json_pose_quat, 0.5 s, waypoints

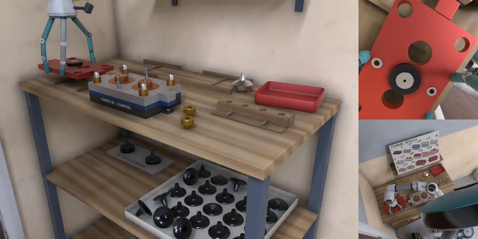R 449 284 56, -4 -1 -100, -99 -13 4, 125, tips 0 -90 198, 34 44 203, -41 45 205. Base. Camera 12 -693 311, 62 68 -39, 74 -68 -2
{"arm": {"position": [0.449, 0.284, 0.056], "rotation": [0.018, 0.751, -0.660, -0.013], "gripper": 0.125, "thumb": [0.000, -0.090, 0.198], "index": [0.034, 0.044, 0.203], "middle": [-0.041, 0.045, 0.205]}, "base": [0.000, 0.000, 0.000]}

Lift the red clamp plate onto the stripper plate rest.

{"arm": {"position": [0.448, 0.284, 0.031], "rotation": [0.012, 0.751, -0.660, -0.012], "gripper": 0.110, "thumb": [0.000, -0.038, 0.202], "index": [0.015, 0.009, 0.200], "middle": [-0.024, 0.014, 0.204]}}
